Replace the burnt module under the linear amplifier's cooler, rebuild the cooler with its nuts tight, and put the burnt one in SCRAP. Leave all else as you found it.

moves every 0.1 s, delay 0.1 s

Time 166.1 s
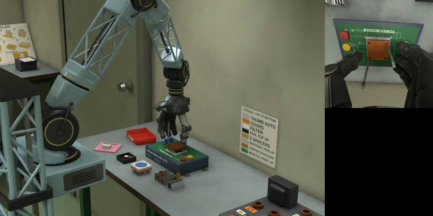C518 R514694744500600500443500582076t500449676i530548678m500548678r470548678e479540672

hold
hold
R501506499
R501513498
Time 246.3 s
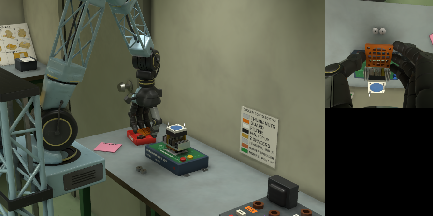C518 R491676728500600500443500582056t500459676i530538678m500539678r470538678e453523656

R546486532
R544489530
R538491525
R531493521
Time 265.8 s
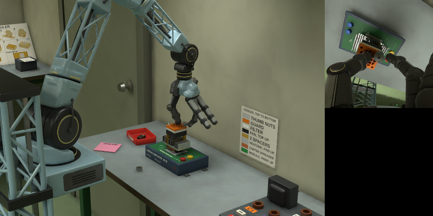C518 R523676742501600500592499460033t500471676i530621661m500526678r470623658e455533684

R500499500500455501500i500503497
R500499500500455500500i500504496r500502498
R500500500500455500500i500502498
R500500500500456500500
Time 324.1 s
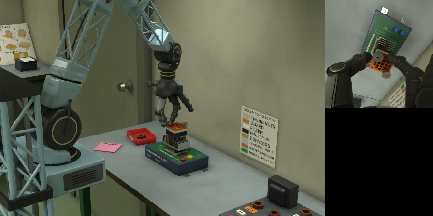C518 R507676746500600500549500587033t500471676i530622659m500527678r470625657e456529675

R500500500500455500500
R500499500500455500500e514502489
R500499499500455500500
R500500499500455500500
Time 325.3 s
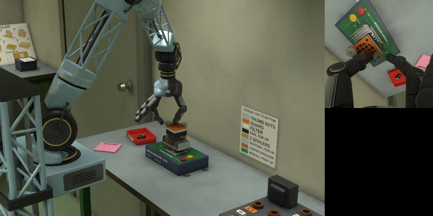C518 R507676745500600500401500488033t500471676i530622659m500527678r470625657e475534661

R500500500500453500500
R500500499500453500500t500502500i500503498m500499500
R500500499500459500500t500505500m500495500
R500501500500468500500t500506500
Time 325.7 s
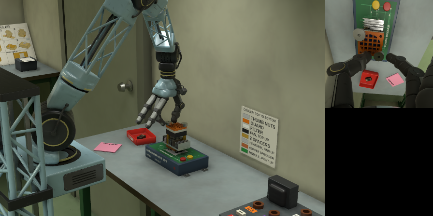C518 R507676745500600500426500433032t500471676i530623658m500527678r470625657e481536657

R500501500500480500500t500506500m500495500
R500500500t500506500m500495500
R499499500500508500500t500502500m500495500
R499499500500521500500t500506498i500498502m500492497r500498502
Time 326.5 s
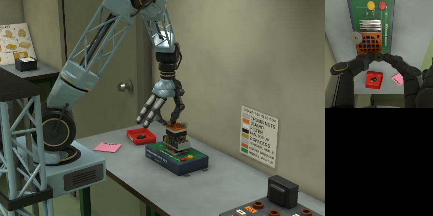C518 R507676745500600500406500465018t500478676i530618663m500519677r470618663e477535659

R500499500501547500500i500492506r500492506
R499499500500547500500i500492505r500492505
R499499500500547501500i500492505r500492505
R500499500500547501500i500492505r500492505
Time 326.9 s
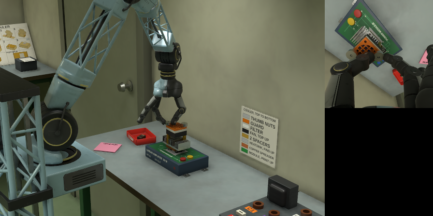C518 R507676745500600500404500527018t500478676i530609669m500519678r470609669e472533663

R500499500500546500500i500492505r500492505
R499499501500546500500i500492504m500472487r500493504
R499499501500547500500
R500499501500547500500i500496502
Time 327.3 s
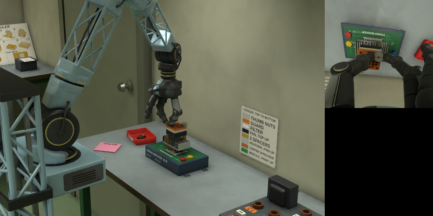C518 R507676745500600500453500588018t500478676i530598675m500519678r470599675e464531669

R500499501500546500500i500496502r500498501
R499499501500545500500
R500499501500544500500
R500499501500544500500
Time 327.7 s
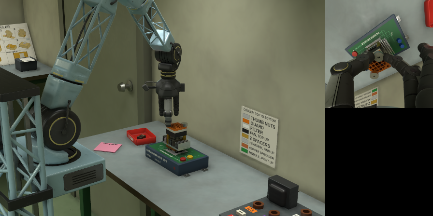C518 R507676745500600500520500598018t500478676i530595676m500519678r470598675e459530673

R500499501500545500500
R500499501500545500500
R500499501500545500500
R500499501501545500500
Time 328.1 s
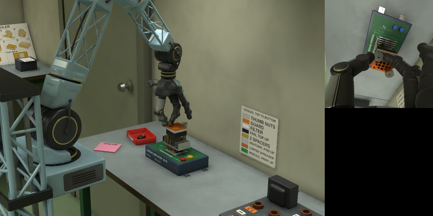C518 R507676745500600500578500563018t500478676i530594677m500519678r470598675e454529677

R500499501501545500500
R500499501500545500500
R500499501500544500500
R500499501500544500500
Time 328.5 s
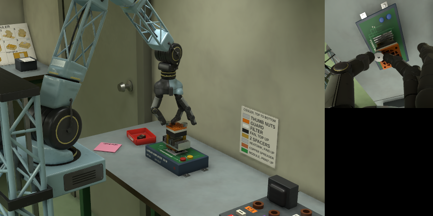C518 R507676745500600500600500499018t500478676i530594677m500519678r470598675e450529680

R500499501500545500500
R500499501500545500500
R500499500500545500500
R500499500500545500500
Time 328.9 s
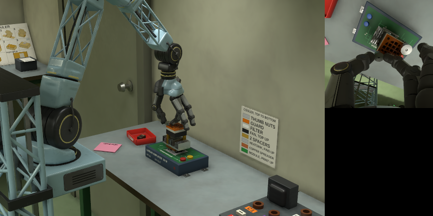C518 R507676745500600500577500436018t500478676i530594677m500519678r470598675e445530684

R500500500500545500500
R500500500500545500500
R500499500500545500500
R500499500500544500500
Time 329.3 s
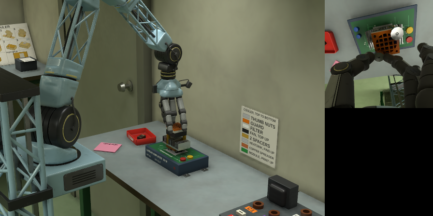C518 R507676745500600500527500404018t500478676i530594677m500519678r470598675e442530687

R500500500500544500500t500518493m500473488r500499500
R500500500500545501500t500509497m500487495
R500500500500547501500t500499500m500499500r500501500e491503510
R500500500499540500500m500501500r500501500
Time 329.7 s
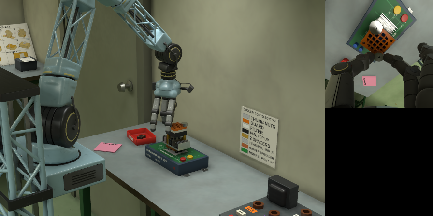C518 R507676746500600501460500408019t500478676i530594677m500520678r470597676e437531691

R500500500499521500500
R500500500t500500499
R500500499500500500500t500499500m500501500
Rt500495500i500504498m500504500r500503498
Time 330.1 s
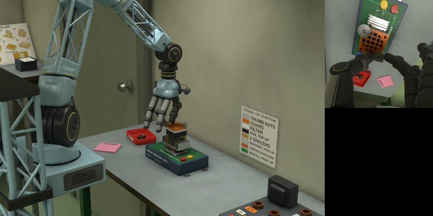C518 R507676746500600500436500423023t500476676i530594677m500522678r470598676e435532694

Rt500493500i500516491m500506500r500514492
Ri500517491m500504500r500520487
Rt500498500i500516490r500519487
R500500500500492500500i500515489
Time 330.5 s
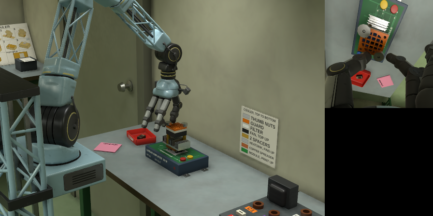C518 R507676746500600500436500423034t500470676i530610669m500527678r470613666e435532694

R500500500500480500500i500512490r500507494
R501499500500468500500i500509493r500504496
R500499500501460500500r500503497
R501499500501456500500r500505496
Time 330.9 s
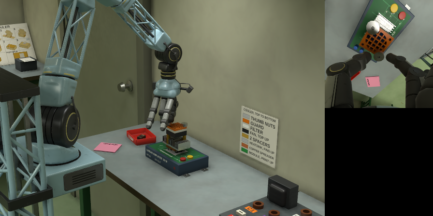C518 R507676746500600500475500403034t500470676i530625657m500527678r470620661e438531691

R501500499500454499500r500503497
R500500500500454499500r500503497
R500500500500455500500
R500499500500455500500
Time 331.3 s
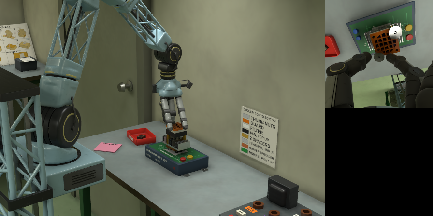C518 R507676746500600500543500410034t500470676i530625657m500527678r470624657e443530687

R500499500500455500500
R500499500500455500500
R500500500500454500500
R501500500500454500500
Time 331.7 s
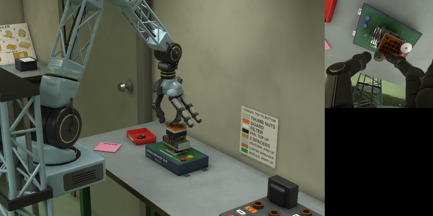C518 R507676746500600500591500459034t500470676i530625657m500527678r470624657e447529683

R500500500500455500500
R500500500500455500500
R500500499500455500500
R500500499500455500500
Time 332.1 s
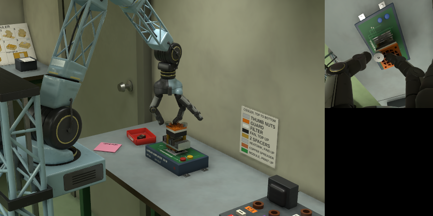C518 R507676746500600500596500527034t500470676i530625657m500527678r470624657e452529679

R500500500500455500500
R500500500500455500500
R500500500500454500500
R500500500500454500500
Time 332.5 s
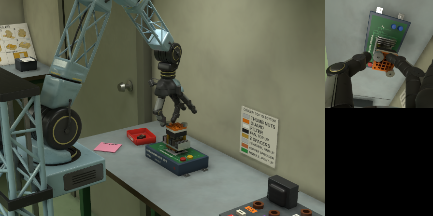C518 R507676746500600500564500577034t500470676i530625657m500527678r470624657e455529676

R500500500500455500500
R500500500500455500500e514502489
R499499500500455500500
R500499499500455500500
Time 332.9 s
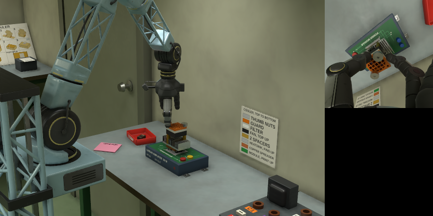C518 R507676746500600500499500600034t500470676i530625657m500527678r470624657e460530672

R500500500499455500500
R500500500499455500500
R500500500500454500500
R500500499500454500500
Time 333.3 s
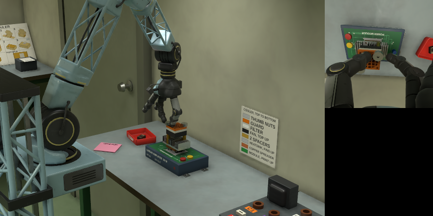C518 R506676746500600500429500570034t500470676i530625657m500527678r470624657e467531667

R500500499500455500500
R500500500500454500500
R500501500500454500500t500502500m500498500
R500501499500461500500t500505500m500494500
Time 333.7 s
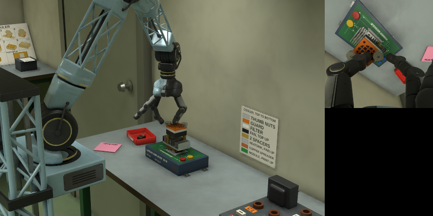C518 R506676746500600500401500516034t500470676i530625657m500527678r470624657e471532663

R500501500500470500500t500505500
R500500500500482500500t500505500m500494500
R500500500500495500500t500505500m500494500
R500500500500510500500t500505500
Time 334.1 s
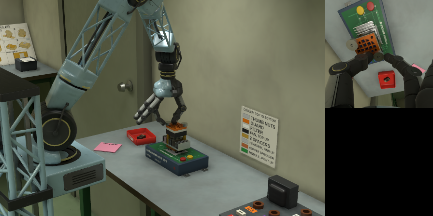C518 R507676745500600500403500478022t500476676i530625657m500521679r470624657e476534660

R500500500500523500500t500503499m500494498
R500500500500535500500t500510496i500497503m500483493r500495504
R500500500500544500500t500516493i500493506m500474488r500493506
R500500500500547500500t500519492i500491508m500471486r500492506
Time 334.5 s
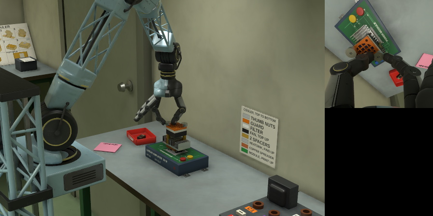C518 R507677746500600500402500518019t500477676i530623659m500519678r470622659e473533663

R500499500501547500500t500519492i500492506m500470486r500492506
R500499500501546500500i500491506r500492506
R499499500500546500500i500494504r500492505
R500499500500546500500r500492505
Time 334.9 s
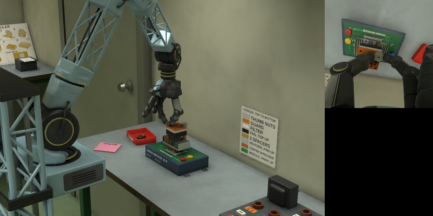C518 R507677746500600500444500583018t500478675i530606671m500519678r470611668e465531668

R500499500500545500500i500502499r500492505
R500499500500545501500r500492505
R500499500500546501500r500492504
R500499500500546500500r500492504
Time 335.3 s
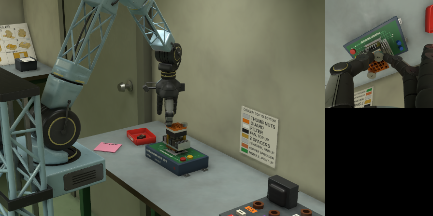C518 R507677746499600500511500599018t500478675i530607671m500519678r470601673e460530672

R499499501500546500500
R500499500500546500500
R500499500500546500500
R499499501500546500500
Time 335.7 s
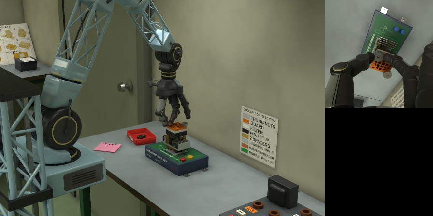C518 R507677745500600500572500569018t500478675i530607671m500519678r470596676e455530676

R500499501500546500500
R500499500500546500500
R500499501500546500500
R500499501500546500500
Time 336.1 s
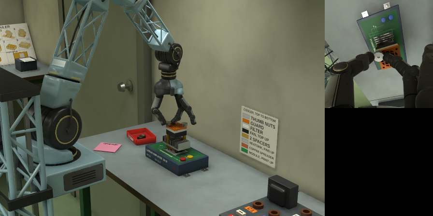C518 R507677745499600500599501515018t500478675i530608671m500519678r470596676e452529679

R500499501500546500500
R500500501500546500500
R500500501500546500500
R500499501500546500500
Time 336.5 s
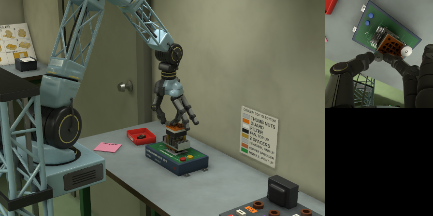C518 R507677745499600500585501447018t500478675i530608671m500519678r470596676e447530683

R500499501500546500500
R500500501500546500500t500517493m500473488r500499500
R500500501500546500500t500508498m500487496
R500500501500546500500t500499500m500499500r500501500
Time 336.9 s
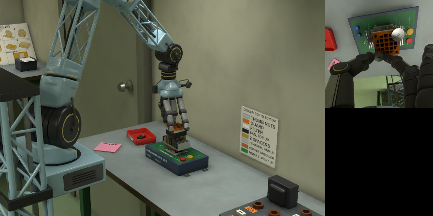C518 R507676745500600501523501403019t500478675i530608671m500520678r470595676e441530688

R500500500499537500500m500500499r500501500
R500500500499519500500t500499500m500499499
Rt500499500m500499499
Rt500498500m500500499
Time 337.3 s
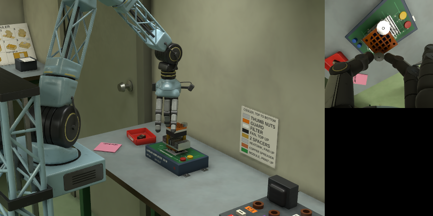C518 R507676746500600500488500401024t500476676i530608671m500523679r470596676e439531690

Rt500494499i500503498m500505499r500505497
Rt500493499i500508494m500506499r500516491
Rt500496500i500511492r500517490
R500500500500499500500t500499500i500508494m500501500r500516490
